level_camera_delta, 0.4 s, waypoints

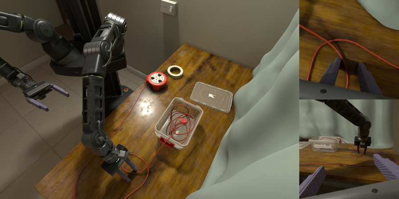R -461 585 422, 89 12 -45, -41 -23 -88, 110. L -84 725 120, 45 84 -30, -57 0 -82, 40. Camera 742, 0 80 59, 100 0 0

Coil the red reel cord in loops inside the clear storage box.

R501500500500499500500 L502500500499500500462
